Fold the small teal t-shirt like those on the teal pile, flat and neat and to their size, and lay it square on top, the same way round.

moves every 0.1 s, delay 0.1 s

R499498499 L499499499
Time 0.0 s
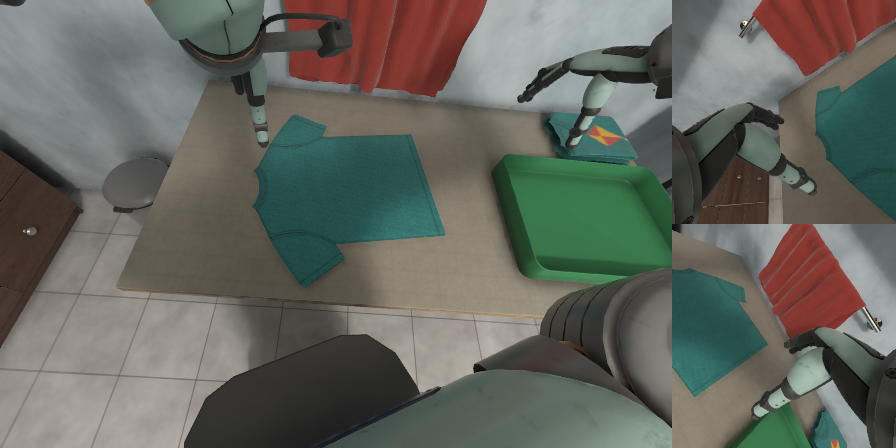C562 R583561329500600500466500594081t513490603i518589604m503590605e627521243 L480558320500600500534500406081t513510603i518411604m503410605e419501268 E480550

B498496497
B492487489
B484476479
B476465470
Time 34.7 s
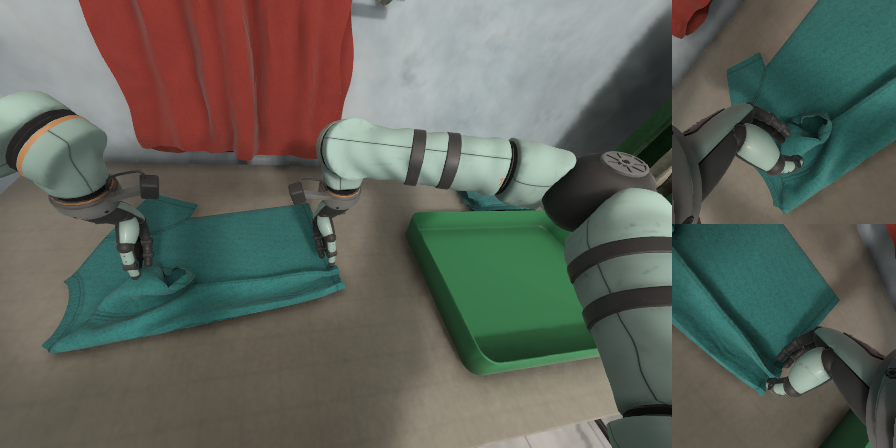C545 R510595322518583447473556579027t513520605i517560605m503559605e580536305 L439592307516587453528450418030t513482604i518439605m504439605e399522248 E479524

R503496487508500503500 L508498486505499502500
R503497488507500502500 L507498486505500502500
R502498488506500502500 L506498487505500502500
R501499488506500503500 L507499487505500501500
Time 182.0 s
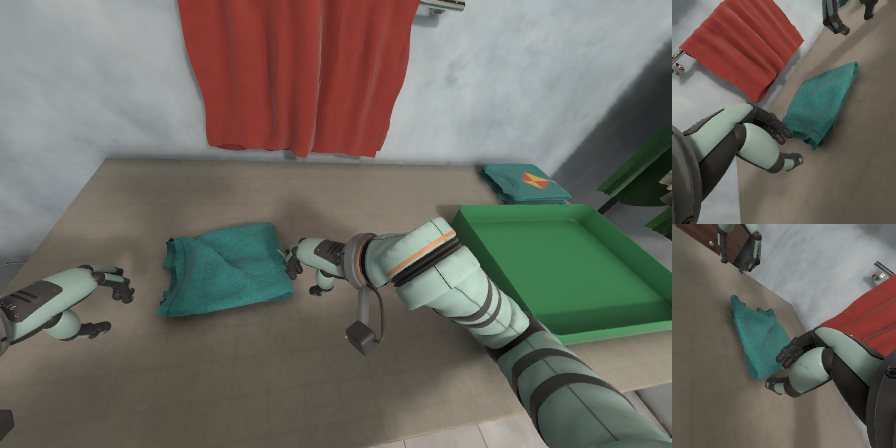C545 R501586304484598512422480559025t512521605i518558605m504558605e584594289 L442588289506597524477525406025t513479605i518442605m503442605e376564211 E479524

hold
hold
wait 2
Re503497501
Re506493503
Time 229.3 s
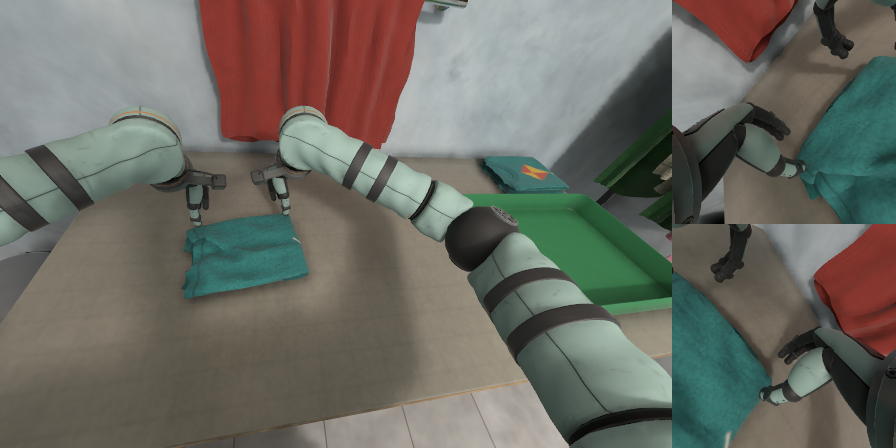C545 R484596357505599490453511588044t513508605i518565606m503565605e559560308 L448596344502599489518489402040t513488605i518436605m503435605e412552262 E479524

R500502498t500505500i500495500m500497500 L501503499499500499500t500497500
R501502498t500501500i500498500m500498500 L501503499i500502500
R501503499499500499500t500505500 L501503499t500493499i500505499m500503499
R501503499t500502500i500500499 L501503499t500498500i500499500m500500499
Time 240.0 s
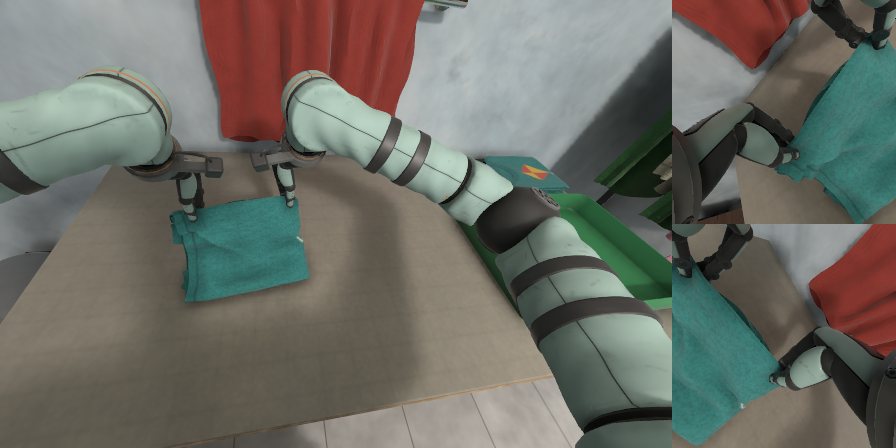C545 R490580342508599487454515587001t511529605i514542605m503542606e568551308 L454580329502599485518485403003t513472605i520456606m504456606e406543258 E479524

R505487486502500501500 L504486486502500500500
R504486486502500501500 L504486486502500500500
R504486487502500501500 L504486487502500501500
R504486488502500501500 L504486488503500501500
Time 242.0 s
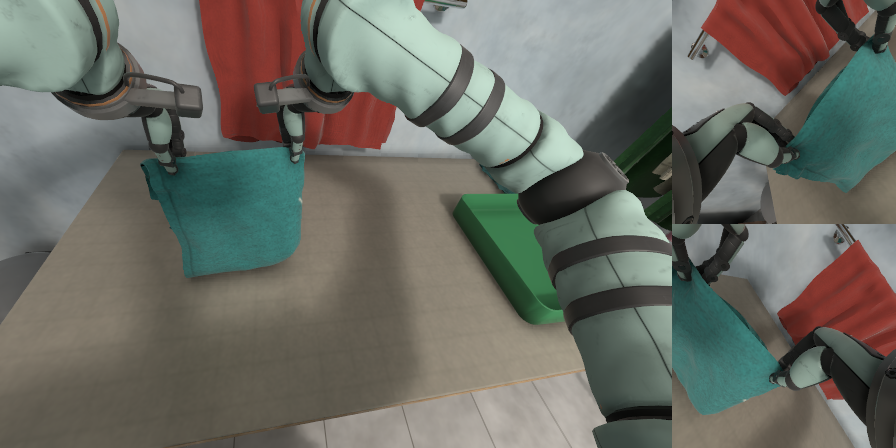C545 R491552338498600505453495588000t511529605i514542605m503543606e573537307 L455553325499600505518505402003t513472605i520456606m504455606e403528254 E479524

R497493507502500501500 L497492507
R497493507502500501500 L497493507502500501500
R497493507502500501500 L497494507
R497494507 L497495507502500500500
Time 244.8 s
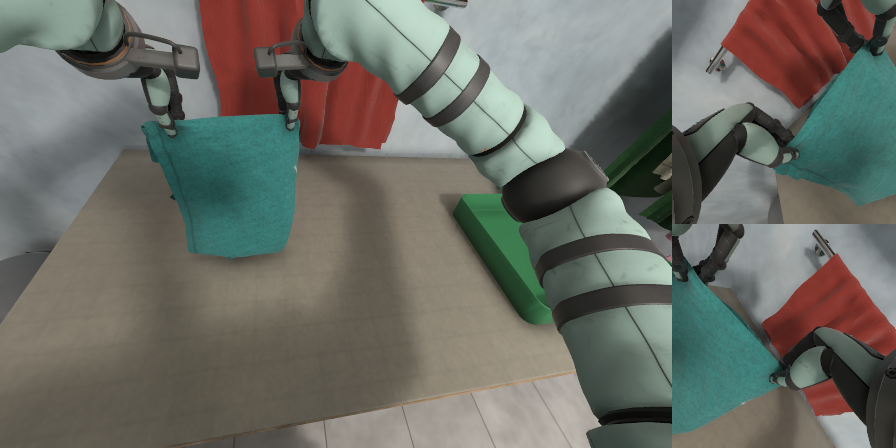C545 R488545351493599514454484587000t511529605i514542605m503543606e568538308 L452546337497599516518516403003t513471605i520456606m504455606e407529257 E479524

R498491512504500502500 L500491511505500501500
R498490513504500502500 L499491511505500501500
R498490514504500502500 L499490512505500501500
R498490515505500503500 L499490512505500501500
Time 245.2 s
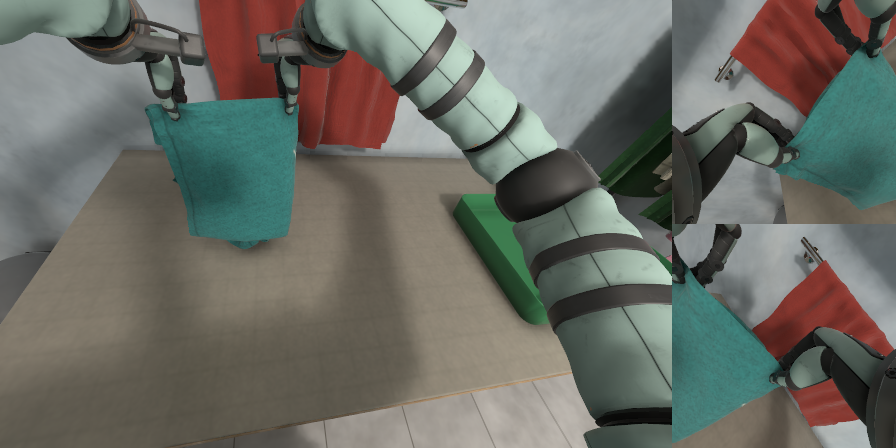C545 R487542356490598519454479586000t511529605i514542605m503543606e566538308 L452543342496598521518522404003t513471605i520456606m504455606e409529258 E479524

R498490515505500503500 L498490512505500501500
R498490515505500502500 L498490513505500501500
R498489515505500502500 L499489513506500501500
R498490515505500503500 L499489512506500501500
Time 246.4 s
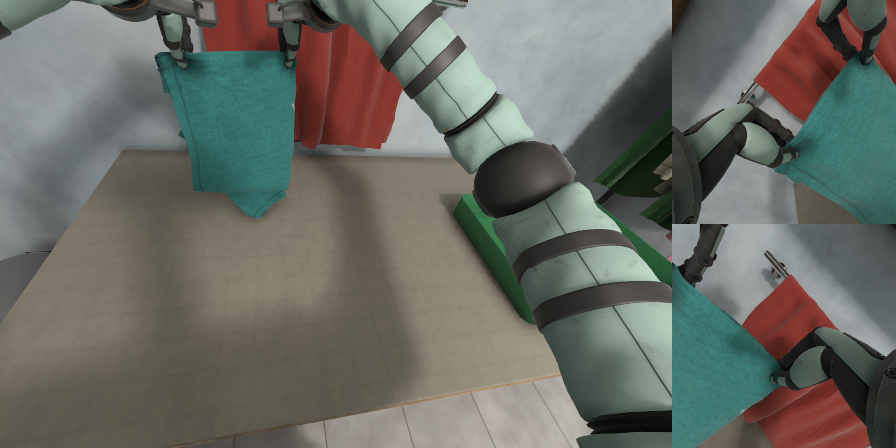C545 R484532378481591537458458580000t511529605i514542605m503543606e558537308 L450532360492591541517542411003t513471605i520456606m504455606e418528263 E479524

R499494506502500501500 L499494505503500500500
L499496502
hold
R500498498
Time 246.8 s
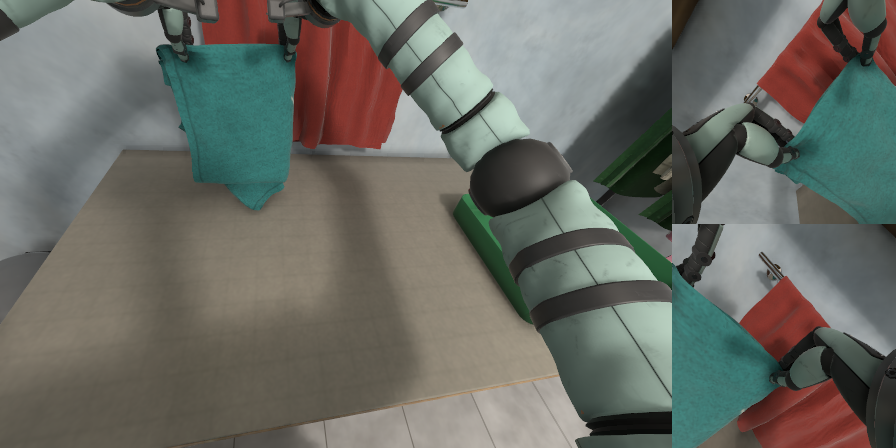C545 R484531380480590538458457580000t511529605i514542605m503543606e557537308 L450531362492590543517544412003t513471605i520456606m504455606e419528263 E479524

hold
hold
hold
hold
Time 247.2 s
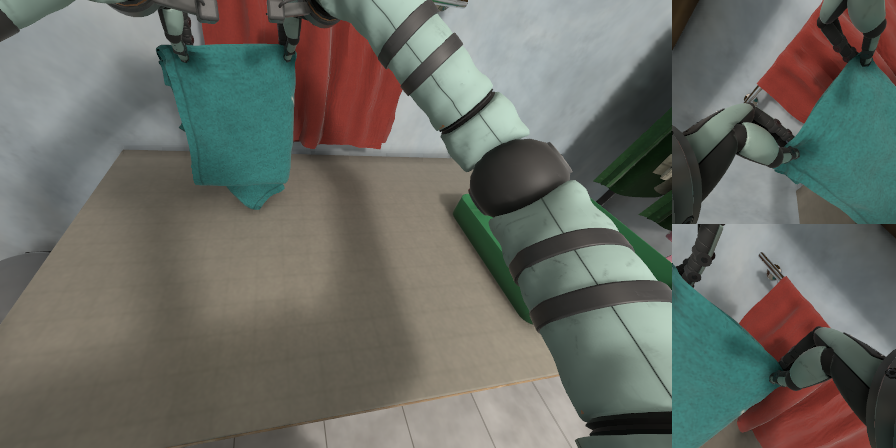C545 R484531380480590538458457580000t511529605i514542605m503543606e557537308 L450531362492590543517544412003t513471605i520456606m504455606e419528263 E479524

hold
hold
hold
hold
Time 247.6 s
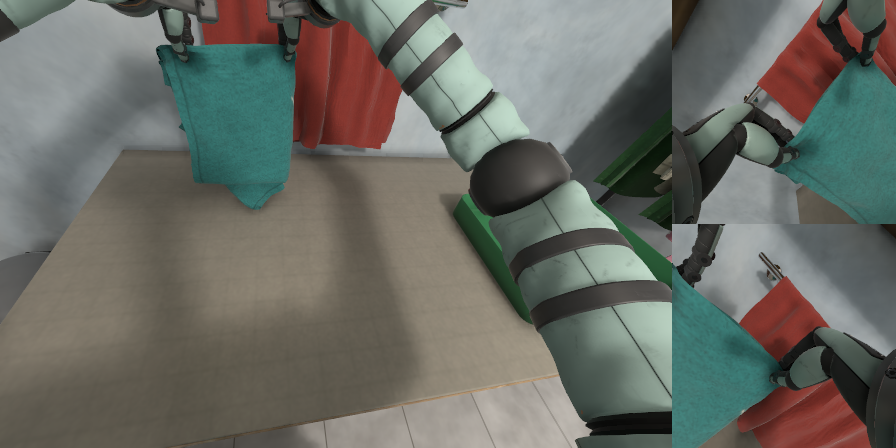C545 R484531380480590538458457580000t511529605i514542605m503543606e557537308 L450531362492590543517544412003t513471605i520456606m504455606e419528263 E479524

hold
hold
hold
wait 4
R500494498 L500494498
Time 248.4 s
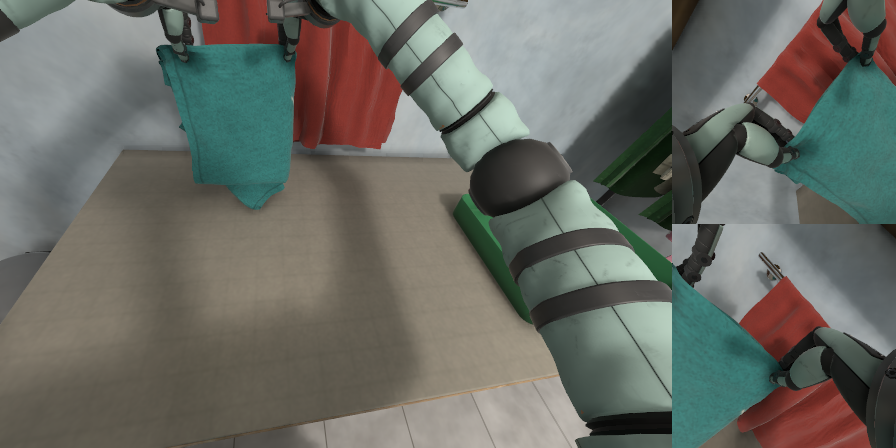C545 R484531380480590538458457580000t511529605i514542605m503543606e557537308 L450531362492590543517544412003t513471605i520456606m504455606e419528263 E479524

R500489498 L500489498
R500485498 L501486498
R500484498 L500484498
R500483498 L500482498
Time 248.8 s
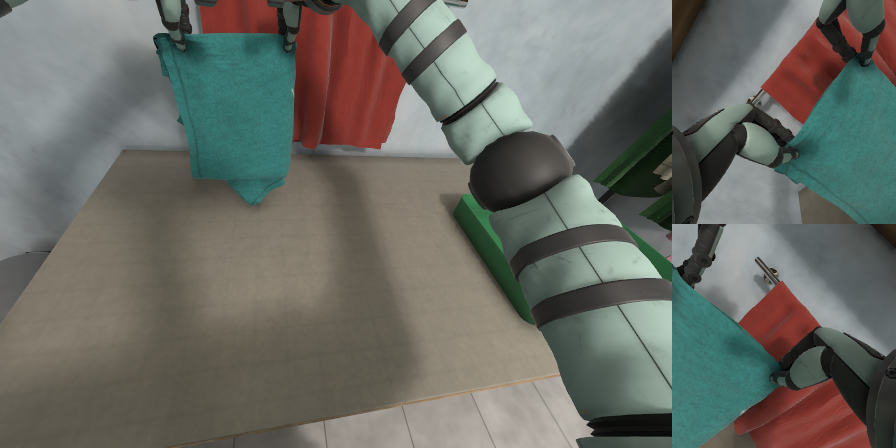C545 R484526380480590538458457580000t511529605i514542605m503543606e555534308 L450526362492590543517544412003t513471605i520456606m504455606e421525263 E479524

R500481499 L500481498
R500480498 L500481498
R500481498 L500481498
R501482498 L500482498
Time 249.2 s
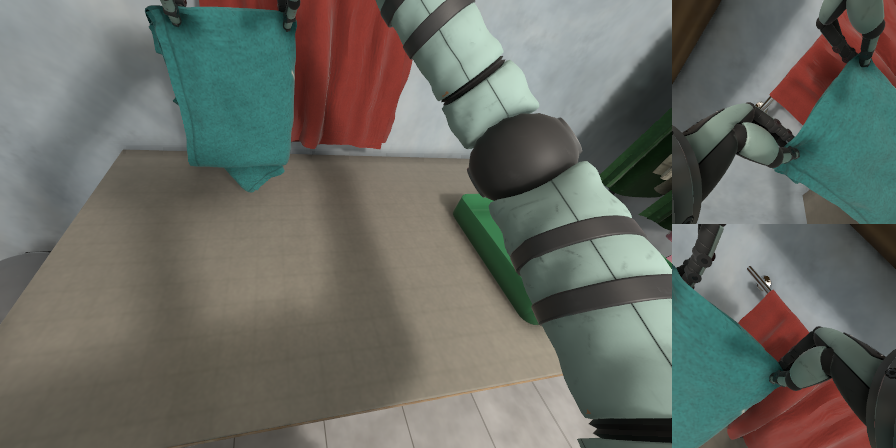C545 R483519380480590538458457580000t511529605i514542605m503543606e553530307 L450519362492590543517544412003t513471605i520456606m504455606e424522263 E479524

R501484498 L500483498
R500486498 L500486498
R500488498 L500488498
R500492498
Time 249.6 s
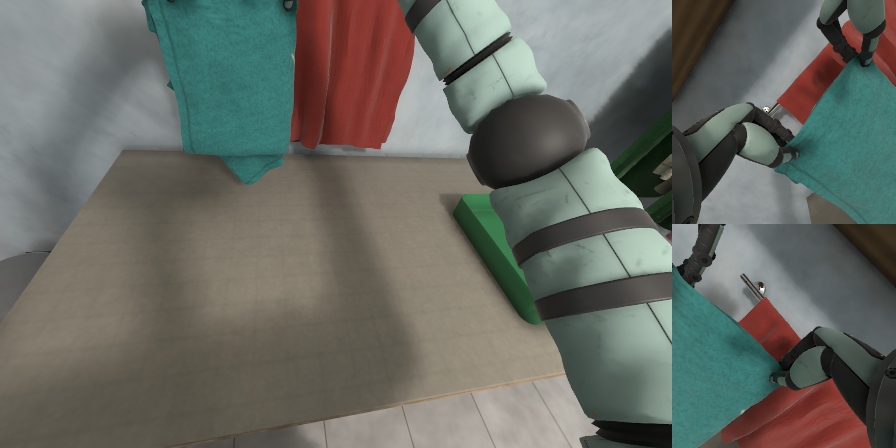C545 R484512380480590538458457580000t511529605i514542605m503543606e550525305 L450512362492590543517544412003t513471605i520456606m504455606e428518263 E479524

hold
hold
hold
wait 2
B500495499
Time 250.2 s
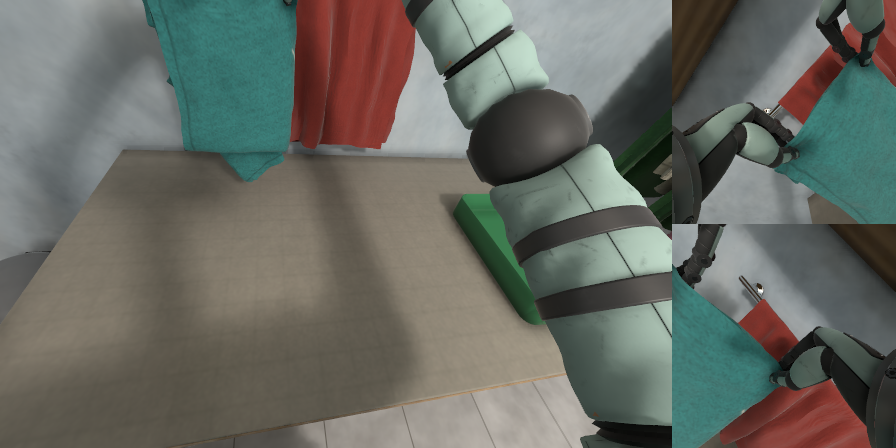C545 R484512380480590538458457580000t511529605i514542605m503543606e549524305 L450512362492590543517544412003t513471605i520456606m504455606e428518263 E479524

B500487496
L503498499 B500478493
B500469490
B499460487
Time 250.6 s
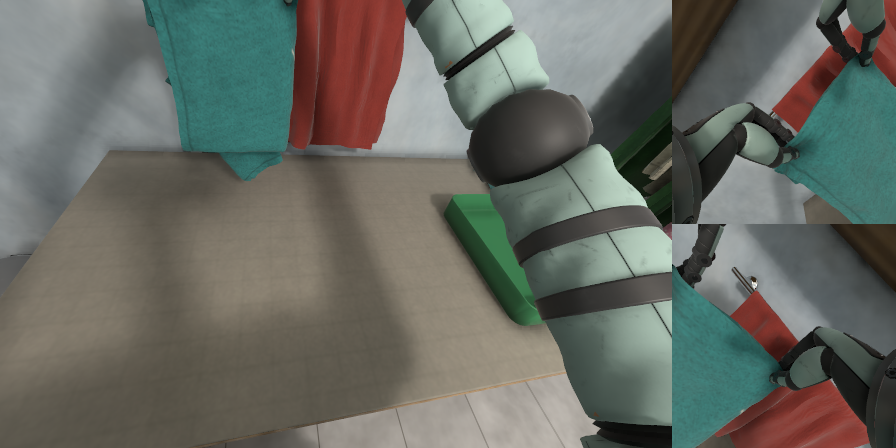C545 R484512380480590538458457580000t511529605i514542605m503543606e551524306 L450512362492590543517544412003t513471605i520456606m504455606e429517263 E479524

B499452485
B499446483
B499441482
B498437480
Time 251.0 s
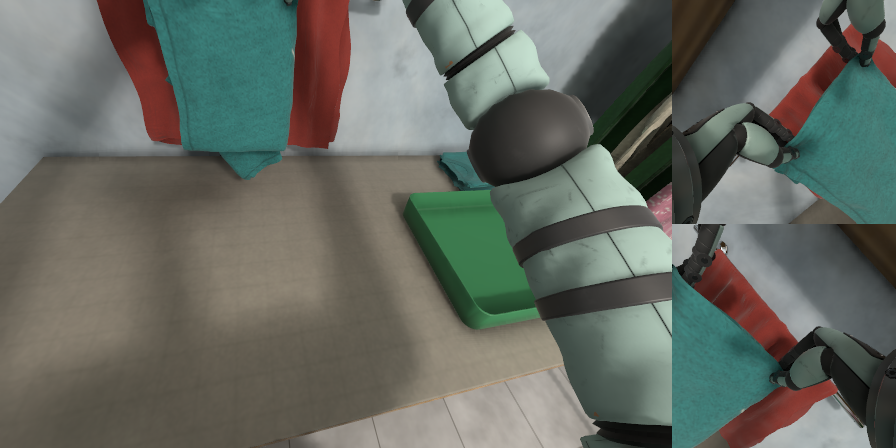C545 R484512380480590538458457580000t511529605i514542605m503543606e546524305 L450512362492590543517544412003t513471605i520456606m504455606e425517261 E479524

B498434479
B499432478
B499431478
B498433478
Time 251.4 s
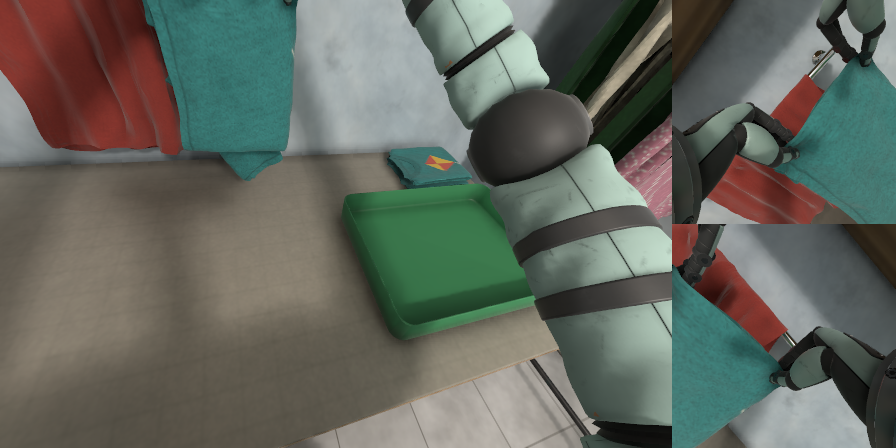C545 R484512380480590538458457580000t511529605i514542605m503543606e549524305 L450512362492590543517544412003t513471605i520456606m504455606e428517263 E479524

B498435479
B499438481
B499443482
B499449483
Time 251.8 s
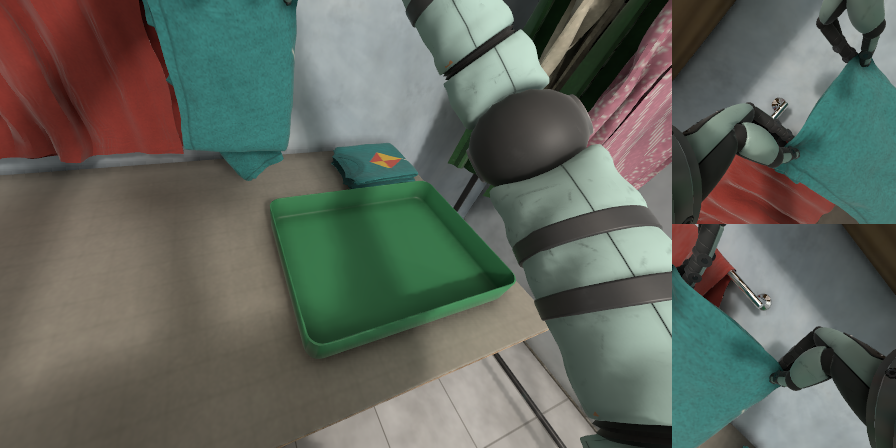C545 R484512380480590538458457580000t511529605i514542605m503543606e545524304 L450512362492590543517544412003t513471605i520456606m504455606e424517261 E479524

B499455486
B499463489
B500471491
B500481493
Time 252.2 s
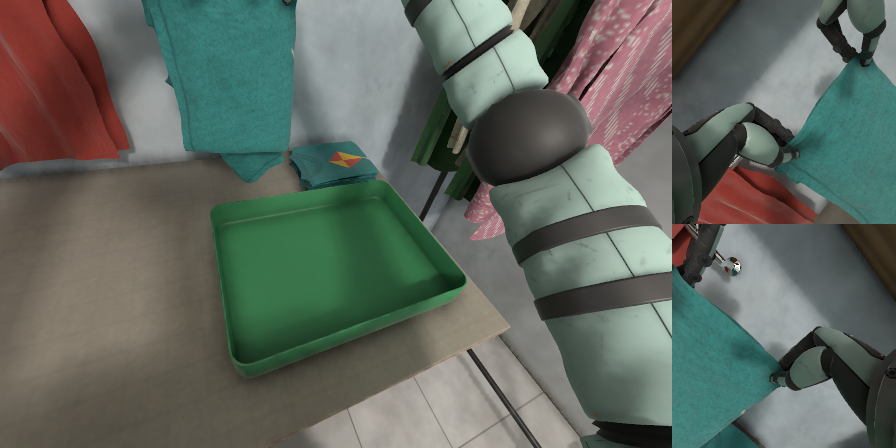C545 R483512380479590538458457580000t511529605i514542605m503543606e548524305 L450512362492590543517544412003t513471605i520456606m504455606e427518263 E479524

B500490497
hold
hold
hold
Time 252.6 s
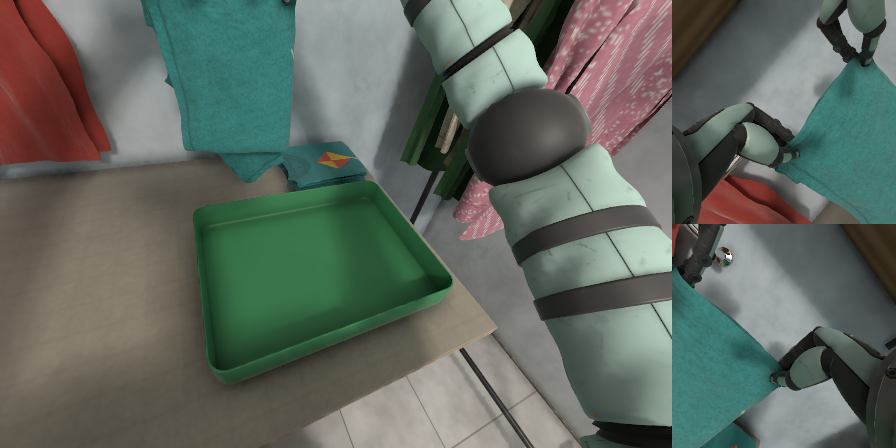C545 R483512380480590538458457580000t511529605i514542605m503543606e549524305 L449512362492590543517544412003t513471605i520456606m504455606e427518263 E479524

hold
hold
hold
hold
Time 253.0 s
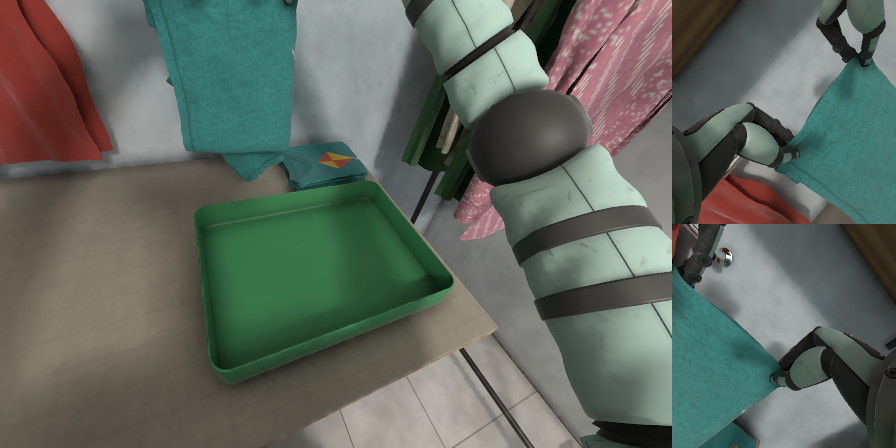C545 R484512380480590538458457580000t511529605i514542605m503543606e549524305 L450512362492590543517544412003t513471605i520456606m504455606e428517263 E479524

hold
hold
hold
hold
hold
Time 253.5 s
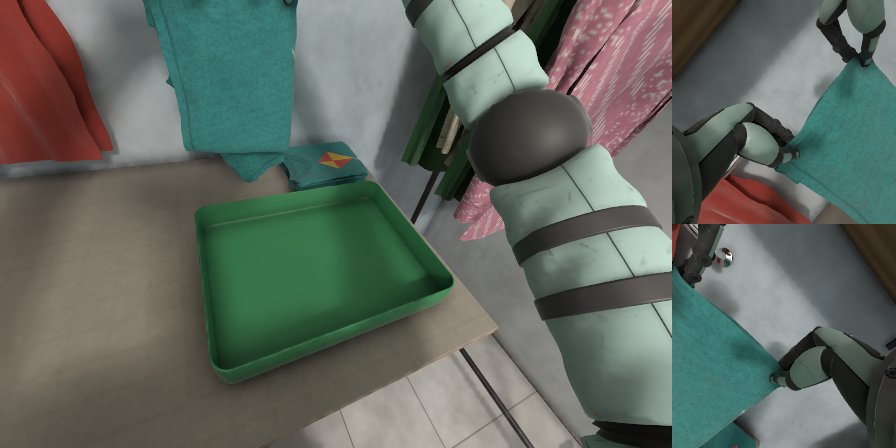C545 R484512380480590538458457580000t511529605i514542605m503543606e549524305 L450512362492590543517544412003t513471605i520456606m504455606e428518263 E479524

hold
hold
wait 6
Re492506500
Re487511501
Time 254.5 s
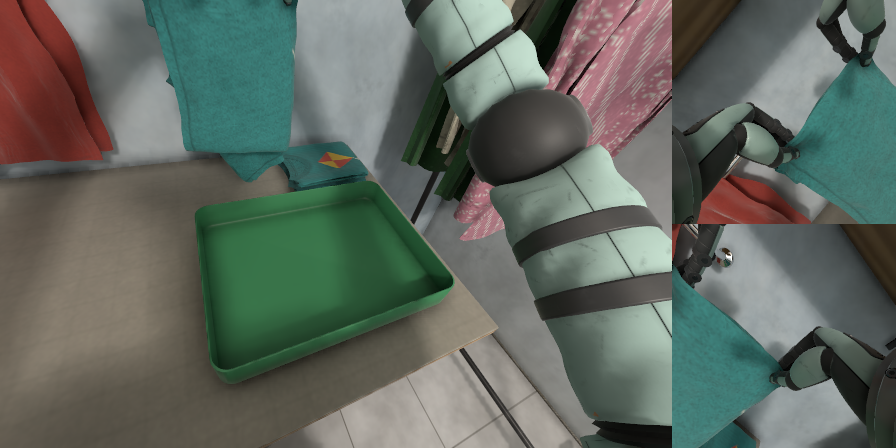C545 R484512380480590538458457580000t511529605i514542605m503543606e548525306 L450512362492590543517544412003t513471605i520456606m504455606e428518263 E479524

Re484512501
Re483512500
Re486509499
hold
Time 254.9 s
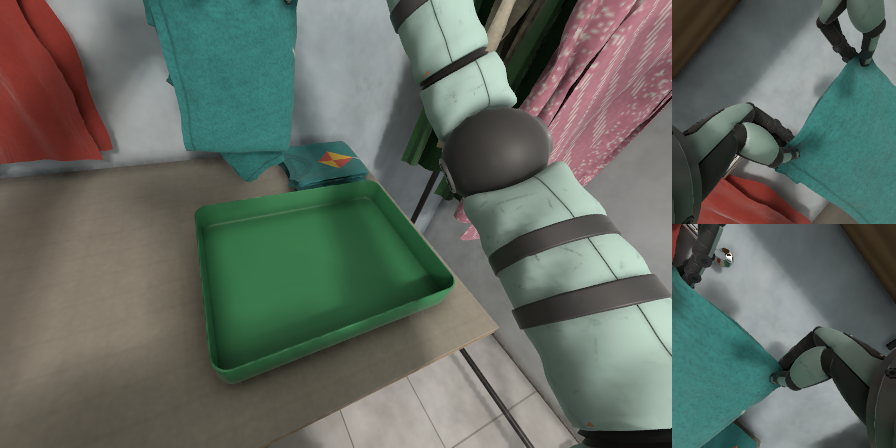C545 R484512380480590538458457580000t511529605i514542605m503543606e543530305 L450512362492590543517544412003t513471605i520456606m504455606e428517263 E479524

hold
hold
hold
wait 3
B502496498
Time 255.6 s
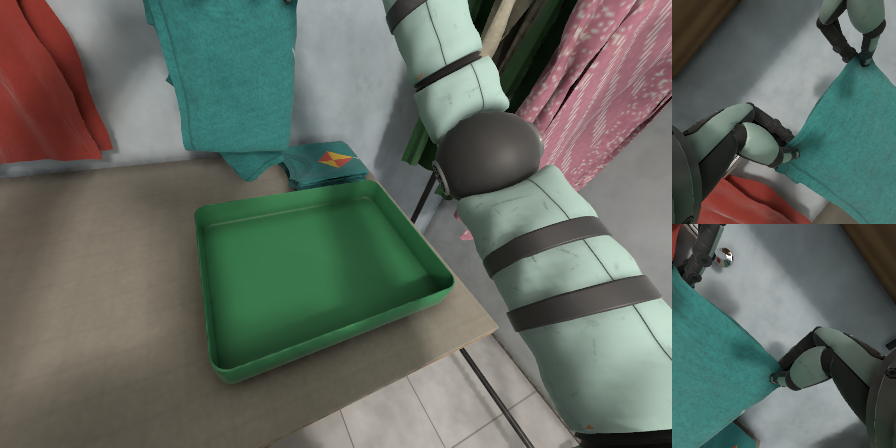C545 R484511380480590538458457580000t511529605i514542605m503543606e543530306 L450512362492590543517544412003t513471605i520456606m504455606e428517263 E479524

B508485494
B514471489
B520460485
B523454482
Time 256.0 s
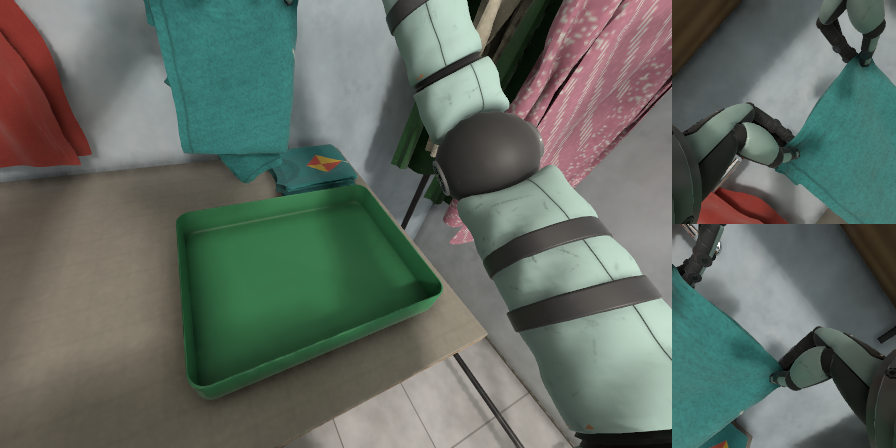C545 R484512380480590538458457580000t511529605i514542605m503543606e544530307 L451512363492590543517544412003t513471605i520456606m504455606e430518264 E479524

B524452481
B522456483
B518464486
B512476491
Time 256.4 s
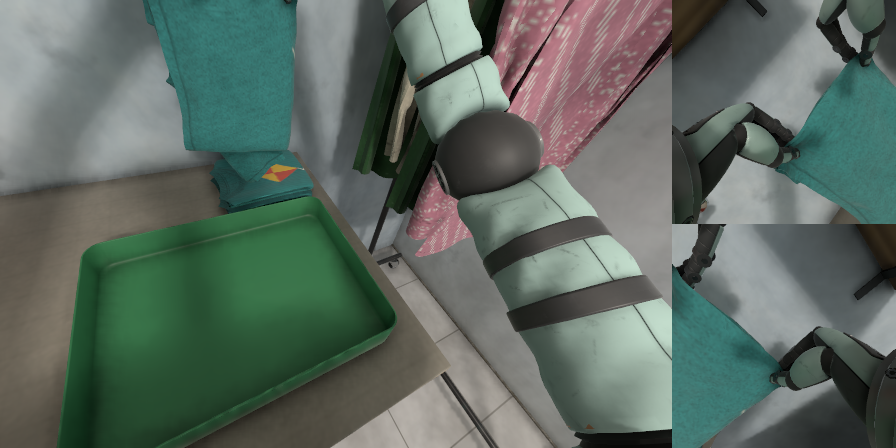C546 R484512379479590538458457580000t511529605i514542605m503543606e540530303 L450512362492590543517543411003t513471605i520456606m504455606e425517260 E479524

B505490496
hold
hold
hold
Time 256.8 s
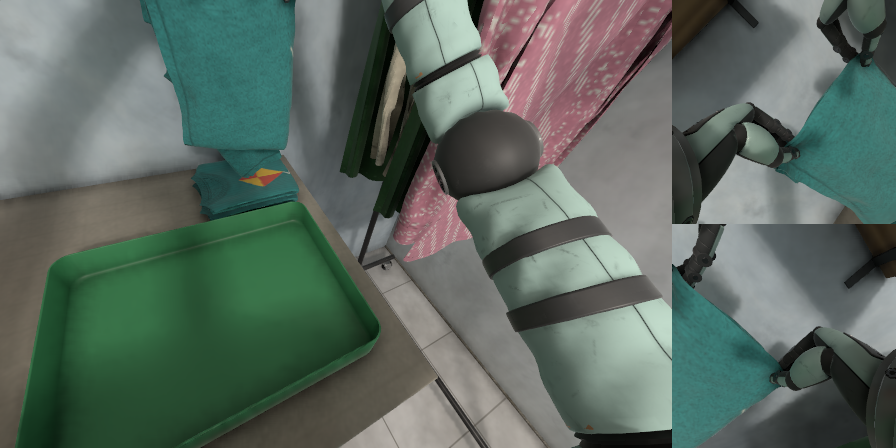C545 R483511379480590539458456579000t511529605i514542605m503543606e543530306 L449511361492590543517544412003t513471605i520456606m504455606e428517263 E479524

hold
hold
hold
hold
